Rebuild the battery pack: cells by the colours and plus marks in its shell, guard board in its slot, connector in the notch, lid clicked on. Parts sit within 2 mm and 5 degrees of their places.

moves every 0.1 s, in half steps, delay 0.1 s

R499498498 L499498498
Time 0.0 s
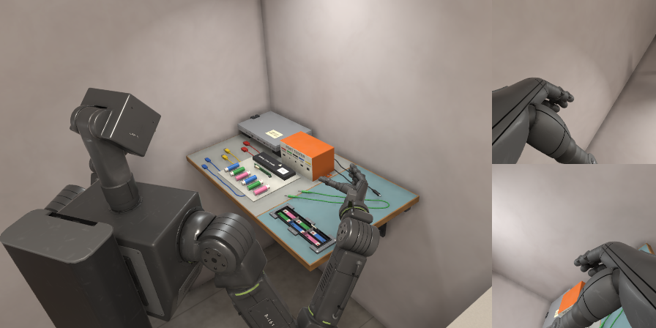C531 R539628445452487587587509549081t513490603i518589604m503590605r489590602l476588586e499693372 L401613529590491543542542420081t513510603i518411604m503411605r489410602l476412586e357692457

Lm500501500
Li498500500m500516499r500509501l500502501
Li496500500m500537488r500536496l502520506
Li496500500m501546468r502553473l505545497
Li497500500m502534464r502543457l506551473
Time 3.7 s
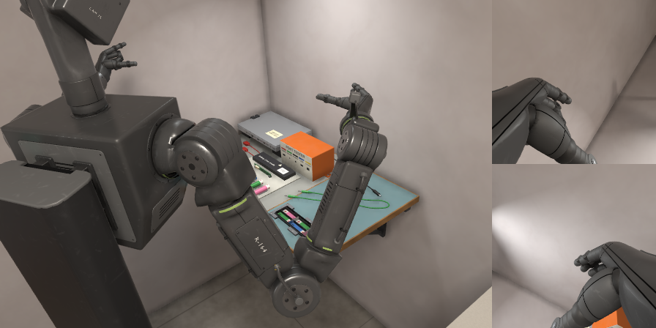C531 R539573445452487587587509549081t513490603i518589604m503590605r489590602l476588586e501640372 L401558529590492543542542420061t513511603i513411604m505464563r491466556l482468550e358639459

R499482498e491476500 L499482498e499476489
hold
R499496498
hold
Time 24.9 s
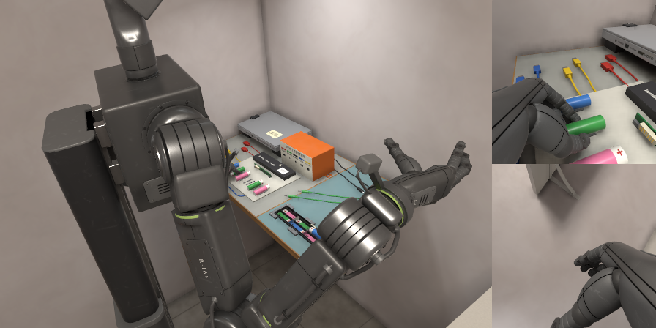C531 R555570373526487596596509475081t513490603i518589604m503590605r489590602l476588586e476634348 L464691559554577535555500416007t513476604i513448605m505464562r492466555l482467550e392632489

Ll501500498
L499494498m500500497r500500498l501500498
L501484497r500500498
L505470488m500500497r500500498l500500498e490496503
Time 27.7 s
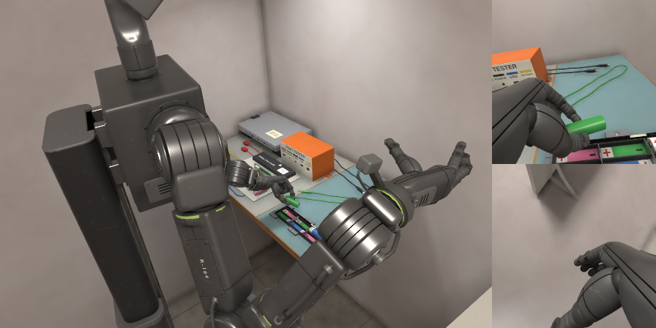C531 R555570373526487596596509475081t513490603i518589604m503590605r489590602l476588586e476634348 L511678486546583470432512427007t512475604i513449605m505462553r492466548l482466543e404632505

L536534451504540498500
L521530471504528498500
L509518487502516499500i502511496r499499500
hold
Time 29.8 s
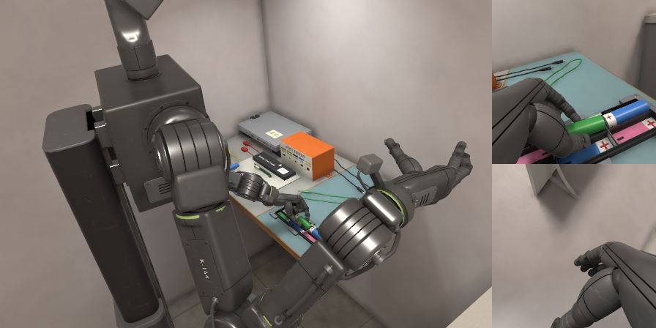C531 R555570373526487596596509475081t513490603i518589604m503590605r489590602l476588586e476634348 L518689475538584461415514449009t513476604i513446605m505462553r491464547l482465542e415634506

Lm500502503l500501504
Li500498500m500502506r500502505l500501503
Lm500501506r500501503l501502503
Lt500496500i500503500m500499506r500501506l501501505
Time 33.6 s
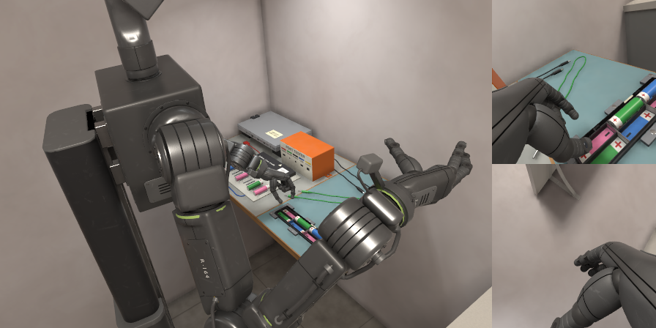C531 R556570373526487596596509475081t513490603i518589604m503590605r489590602l476588586e476635348 L506679494518592466404509474017t513481604i513440605m505463562r492465554l482467549e413613534

L453492571521544505500r500501501
L455492570520544504500
L455494570520544504500
L456496569521544501500
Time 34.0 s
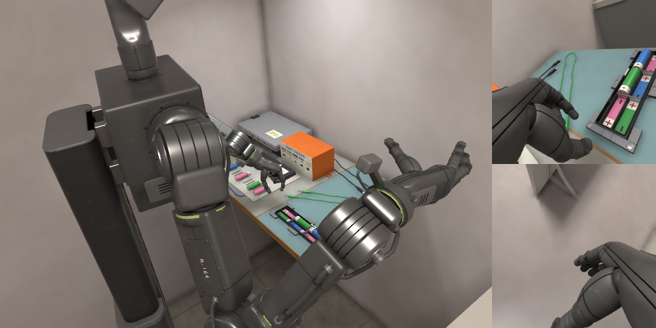C531 R555570373526487596596509475081t513490603i518589604m503590605r489590602l476588586e476635348 L500678504508596473400508498017t513482604i513440605m505463562r492466555l482467549e415597544

L456498564521542501500
L459500561520540499500
L460500558519536497500e564414521
L462500562521536496500e556426514
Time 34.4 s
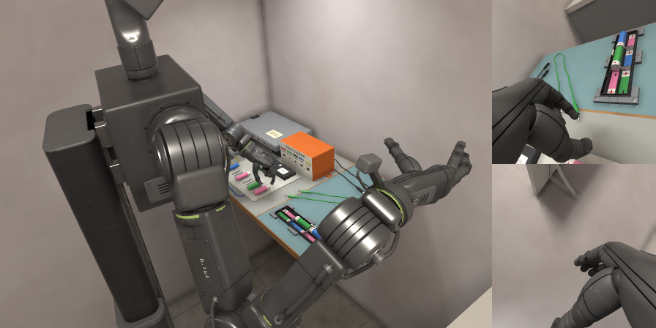C531 R555570373526487596596509475081t513490603i518589604m503590605r489590602l476588586e476635348 L491678517502599483404506526017t513482604i513440605m505463562r492466555l482467549e421583550

L458502564521538496500e526452507
L454504564521542496500e502470504
L448508566521544496500e480488501
L448510566520544495500e478498500
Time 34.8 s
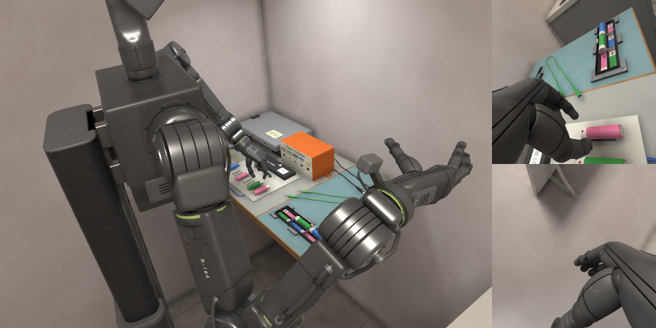C531 R555570373526487596596509475081t513490603i518589604m503590605r489590602l476588586e476635348 L485678529503600495412505547017t513482604i513440605m505463562r492466555l482467549e426573552

L448512566519544493500e472506498
L450514565520544490500e470512497
L453518566519544488500e466520495
L455522563519540488500e475526495
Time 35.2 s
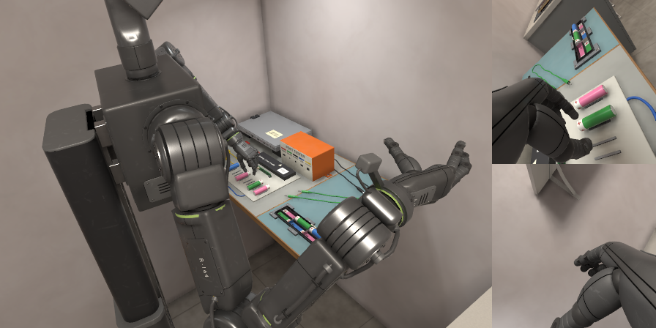C531 R555570373526487596596509475081t513490603i518589604m503590605r489590602l476588586e476634348 L478680539507600503425503566017t513482604i513440605m505463562r492466555l482467549e422573551

L463526550514534488500e488526495
L473524536512526492500e496526496
L485516519e501518497
hold
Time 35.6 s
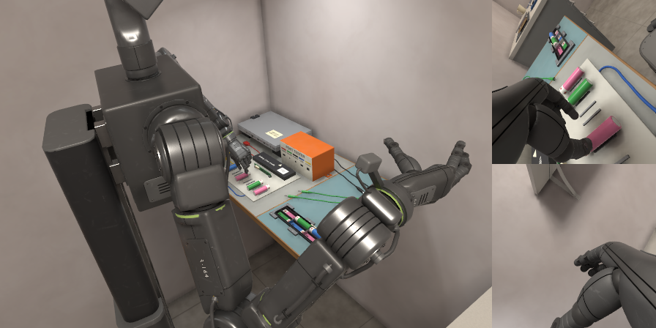C531 R555570373526487596596509475081t513490603i518589604m503590605r489590602l476588586e476634348 L471684550516598510443501582017t513482604i513440605m505463562r492466555l482467549e419578551

hold
hold
hold
hold
hold
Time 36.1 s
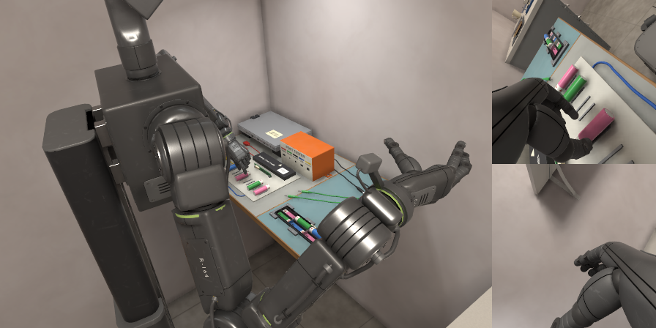C531 R555570373526487596596509475081t513490603i518589604m503590605r489590602l476588586e476634348 L470685551517598511445500584017t513482604i513440605m505463562r492466555l482467549e418578550

L500498496
hold
hold
hold
L493510499
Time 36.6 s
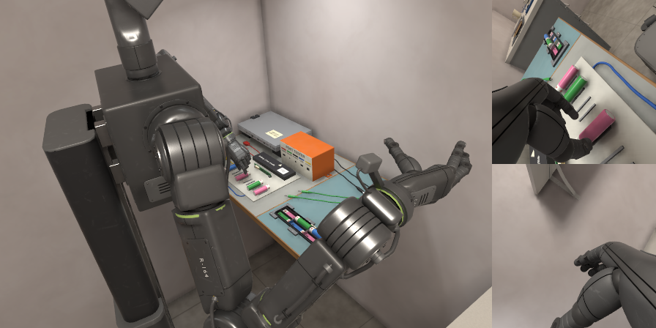C531 R555570373526487596596509475081t513490603i518589604m503590605r489590602l476588586e476634348 L470685551517598511445500584017t513482604i513440605m505463562r492466555l482467549e418578550

L488520499497500499500
L490526498
L495524498
L497518499
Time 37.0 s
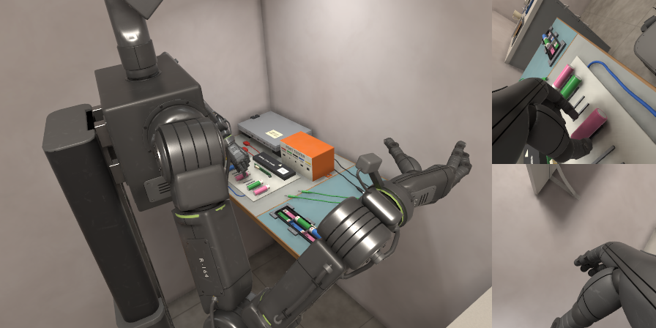C531 R555570373526487596596509475081t513490603i518589604m503590605r489590602l476588586e476634348 L469688551517598510445501584017t513482604i513440605m505463562r492466555l482467549e419580550

L499514498t500498500i500502500l501501501
Lt500496500i500504500
L499504498i500504500
Lt500496500i500504500
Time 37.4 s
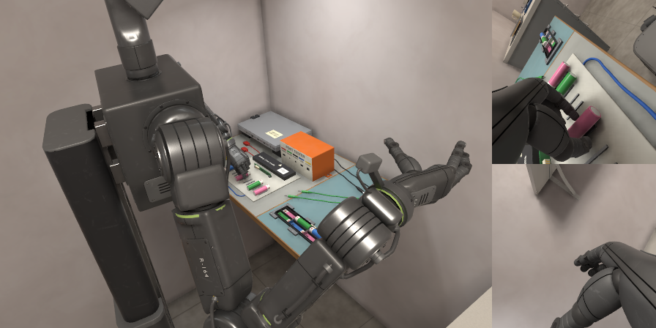C531 R555570373526487596596509475081t513490603i518589604m503590605r489590602l476588586e476634348 L469691551517598510445501584013t513479604i513443605m505463562r492466555l482467550e421583550

Li500504500
Lt500497500i500504500
Lt500497500i501505500
L497500499t500497500i500499500
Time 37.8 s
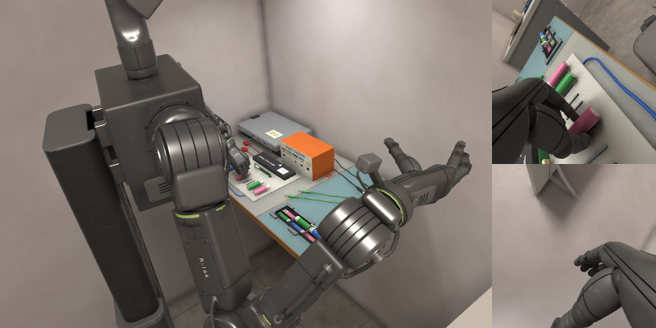C531 R555570373526487596596509475081t513490603i518589604m503590605r489590602l476588586e476634348 L469691551517598510445501584008t513476604i513446606m506463562r492466555l482468550e421583550

Lt499500500i500502499
Lt500496499i501507498m500500499l500500499
Lt501492498i502512497m500500497r500500498l500500498
L499494498t501490497i502513496l501500498
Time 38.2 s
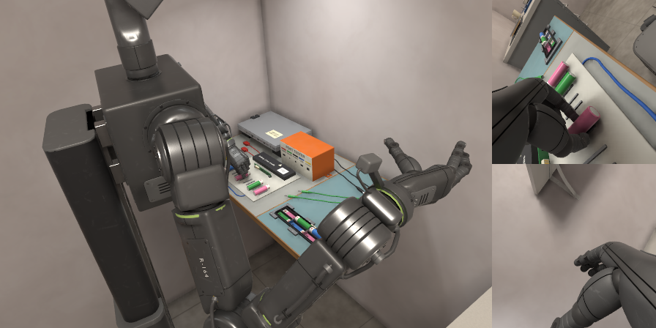C531 R555570373526487596596509475081t513490603i518589604m503590605r489590602l476588586e476634348 L469691551517598510445501584007t513475604i513447605m506463562r492466555l482468550e421583550

L500484496t501490497m500500497r500500497l501500498
L504468489t501489497m500500497l501500498
L512452479r500500498
L520446468500494500500m500500497r500500498l500500498
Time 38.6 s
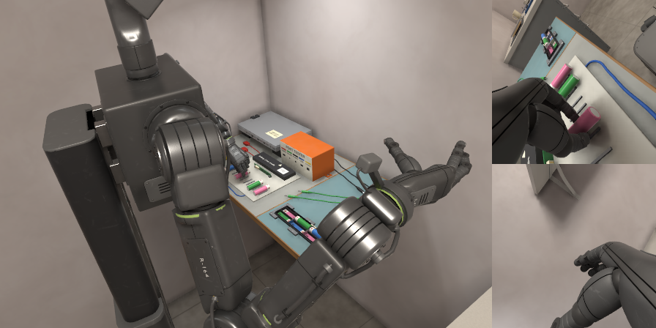C531 R555570373526487596596509475081t513490603i518589604m503590605r489590602l476588586e476634348 L469688550517598510445501584006t513475604i513449605m506463558r492467552l483467547e420581550

L527448455498484501500e467472501
L532456448496472502500m500500498r500500498l500500498e463482498
L537462441496464500500t502488497m500500498r500500498e472486498
L539470440495458498500
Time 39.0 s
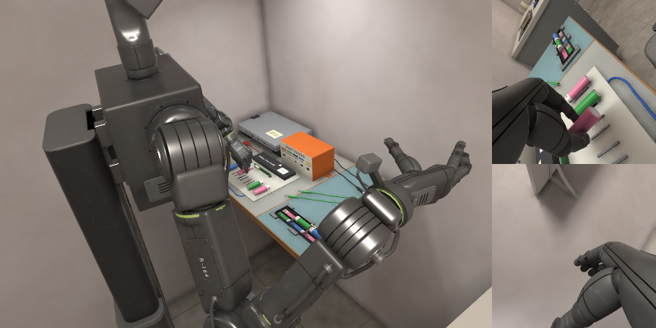C531 R555570373526487596596509475081t513490603i518589604m503590605r489590602l476588586e476634348 L474680543515598511437501578006t513475604i513449605m506463555r492467550l482467545e415576550

L540474437495454498500
L539480436493452499500m500499499r500499499l500499499
L541482435493452499500
L541486435493452499500
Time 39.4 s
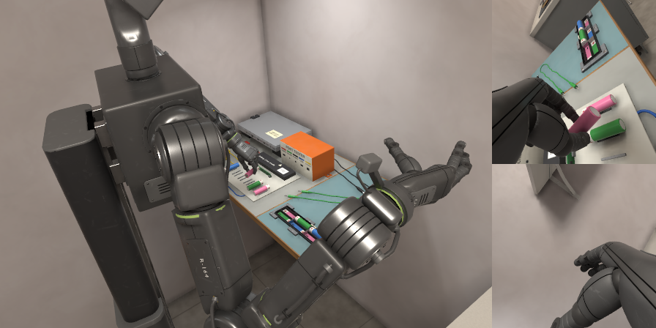C531 R555570373526487596596509475081t513490603i518589604m503590605r489590602l476588586e476634348 L481676532512599512419503558006t513475604i513449605m506462553r492466549l482467544e413575550

L539490436495452498500
L539492436494452496500r500499499l500499499
L539494436496452496500
L541496435496454496500
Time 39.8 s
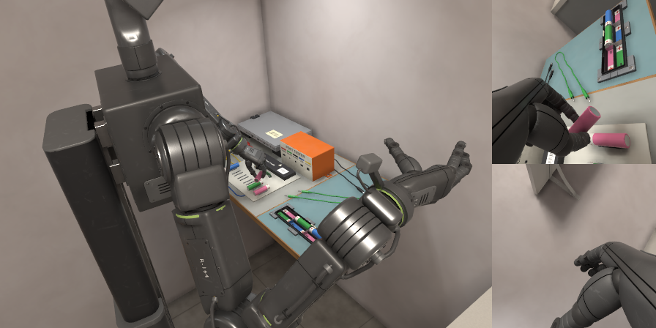C531 R555570373526487596596509475081t513490603i518589604m503590605r489590602l476588586e476634348 L488675522510599511406506533007t513475604i513449605m506462553r492465548l482466543e417577551

L541498435496454496500
L541502435496452496500r499499499l500499500
L539504436496452496500
L539506436496452496500
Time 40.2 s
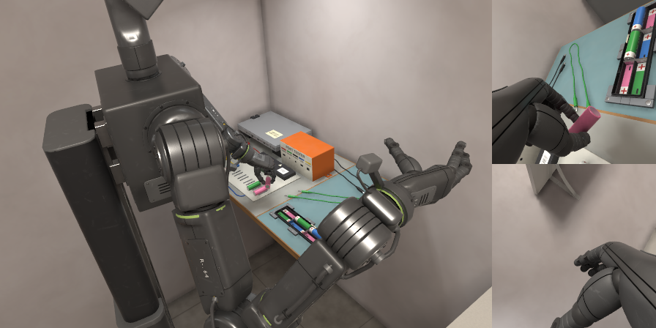C531 R555570373526487596596509475081t513490603i518589604m503590605r489590602l476588586e476634348 L495675511509599511400508506007t513475604i513449605m506462553r492465547l482465543e425584549

L539508436497452495500
L539512436497452495500
L537514436497452495500
L538520438497452495500
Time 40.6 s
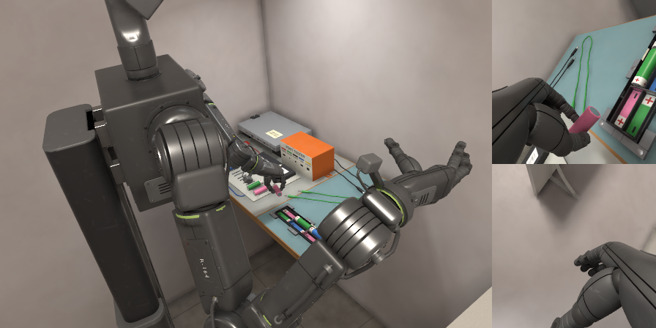C531 R555570373526487596596509475081t513490603i518589604m503590605r489590602l476588586e476634348 L502677500508599511403511478007t513475604i513449605m506462553r491464547l481465543e436595545

L537524439497452495500
L534530443499456494500e528594426
L527534455499464494500e465616412
L512532476500474496500e433608420
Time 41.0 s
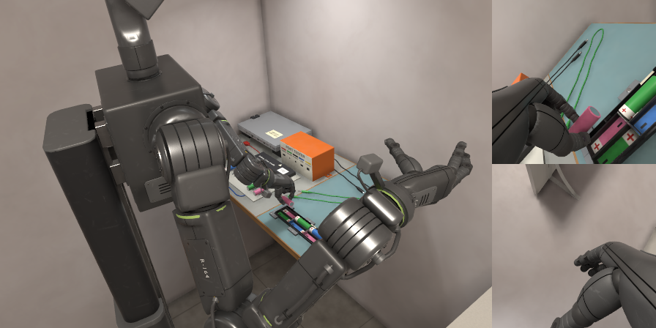C531 R556570373526487596596509475081t513490603i518589604m503590605r489590602l476588586e476634348 L509681490508599512413513453007t513475604i513449605m506462553r491464547l481465543e446608535

Le441570445
L495510503502494499500
hold
hold
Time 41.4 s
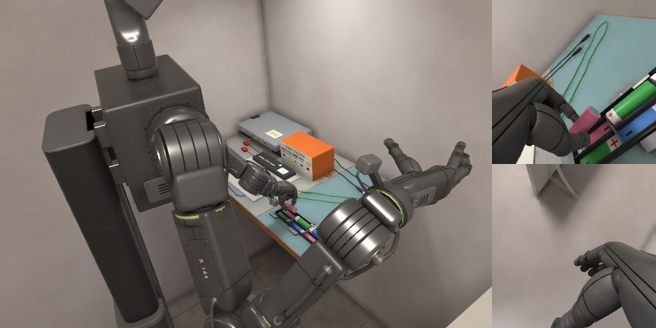C531 R555570373526487596596509475081t513490603i518589604m503590605r489590602l476588586e476634348 L509685488508599512418513445007t513475604i513449605m506462553r491464547l481465543e438622524

hold
L498498501
hold
L496498502
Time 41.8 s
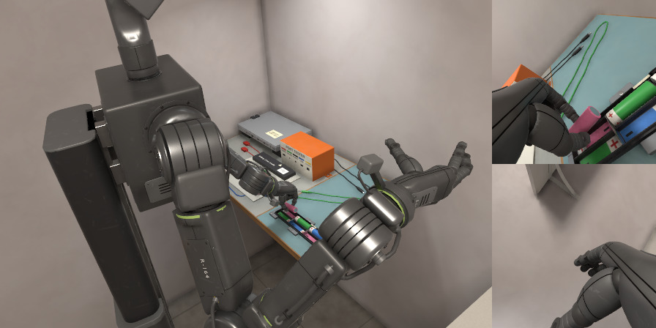C531 R556570373526487596596509475081t513490603i518589604m503590605r489590602l476588586e476634348 L510685488508599513418514445007t513475604i513449605m506462553r491464547l481465543e437623524

hold
hold
L498498501
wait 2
L496506502500502500500
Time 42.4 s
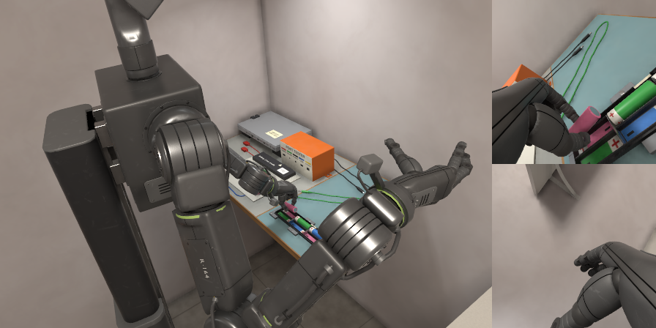C531 R555570373526487596596509475081t513490603i518589604m503590605r489590602l476588586e476634348 L509685488508599513418514445007t513475604i513449605m506462553r491464547l481465543e437622524

L497512504502504499500
L497518504
L498518501
L498516501500502500500
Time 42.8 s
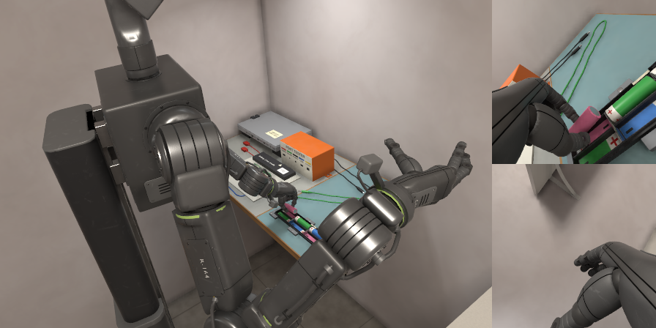C531 R555570373526487596596509475081t513490603i518589604m503590605r489590602l476588586e476634348 L509687489509599513417514447007t513475604i513449605m506462553r491464547l481465543e437622524

L498514501
L497510504
L496504504t500491497i501508498
L496500504t500497499i500503499
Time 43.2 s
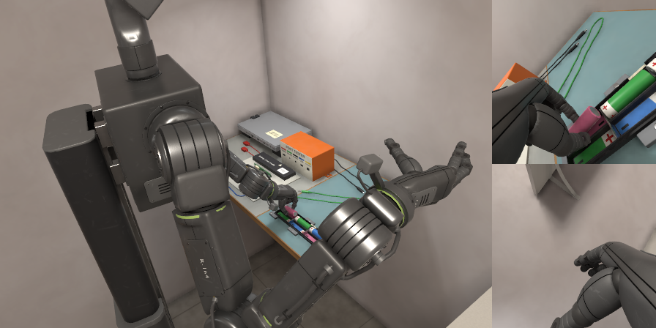C531 R555570373526487596596509475081t513490603i518589604m503590605r489590602l476588586e476634348 L509689489508599513416514447007t513475604i513449605m506462553r491464547l481465543e437623523

Lt500501500i500499500
Lt500501500i500499500
Lt500502500i500498500
Lt500502500i500498500
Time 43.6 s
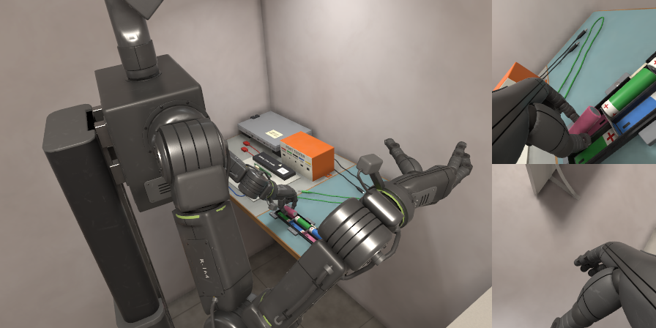C531 R555570373526487596596509475081t513490603i518589604m503590605r489590602l476588586e476634348 L509689489508599513416514447009t513476604i513447605m506462553r491464547l481465543e436623524

Lt500503500i500497500m500500501r500501501l500501501
Lm500501504r500502503l501502504
Li500498500m500502506r500501505l500501503
Lm500501506l501501504
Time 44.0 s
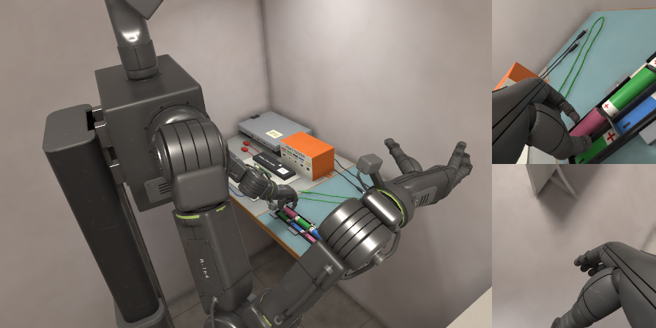C531 R555570373526487596596509475081t513490603i518589604m503590605r489590602l476588586e476634348 L509689490508599513416514447013t513479604i513444605m506463556r491466549l482466545e436623524

L497498499t500496500i500503500m499500506r500500506l501501505
L497490499501500502500t499495500i500505500
L497482499499500503500t499495500i500505500
L499474498t499496500i500505500
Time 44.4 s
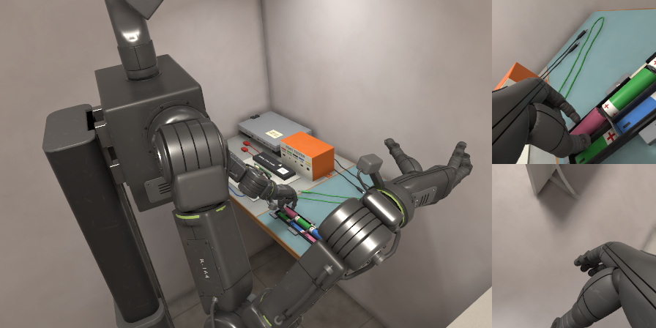C531 R555570373526487596596509475081t513490603i518589604m503590605r489590602l476588586e476634348 L509688489508599513416514447008t513475604i513446606m505463562r491466555l482467550e436623524

L498472496t500496500i500505500
L498480496498500501500t500496500i500506500
Lt500495500i501506500
Lt500495500i501506500
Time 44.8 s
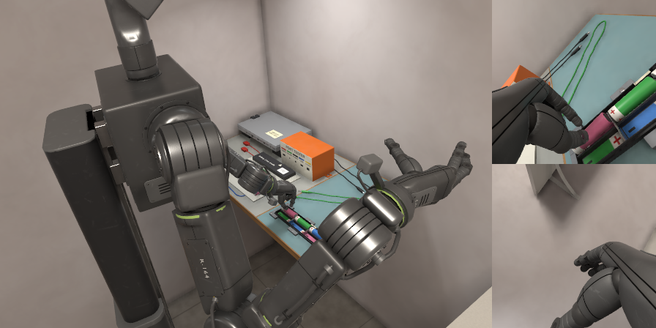C531 R555570373526487596596509475081t513490603i518589604m503590605r489590602l476588586e476634348 L509685489507599512416513447000t513471605i513453606m505463563r491466556l482467550e436622525

L498498501t500495500i501505499
Lt500495500
Lt500497499i500504499
Lt500495498m500500498r500500498l500500498
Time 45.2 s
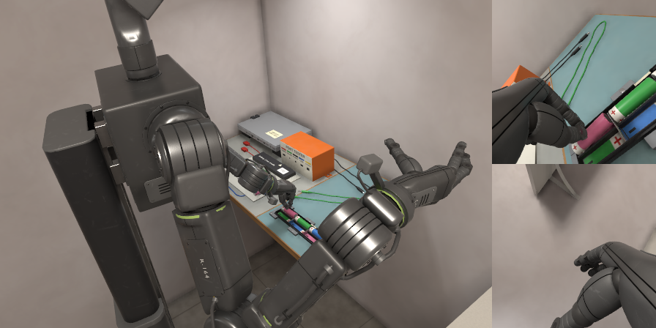C531 R555570373526487596596509475081t513490603i518589604m503590605r489590602l476588586e476634348 L509684489507599512416512447000t512467605i514458605m505463563r491466556l482467550e436622525

Lt500494498
Lt501493498i501505498m501500497r500500498
L498504501r500500498l500500498
L502516504m500500498r500500498
L502524504m500500498l500499498
L501528502i501505498r500499499
